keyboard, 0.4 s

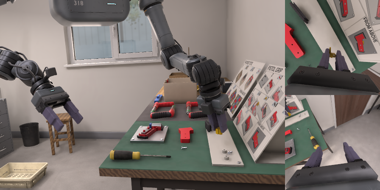R -234 192 710, 62 71 -34, -49 0 -87, 68. L 250 270 814, 27 94 21, 62 -1 -78, 23. Base. Camera 350, -1 17 99, 100 6 0

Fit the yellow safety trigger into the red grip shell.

L> a20 r20 w18 e16 x6
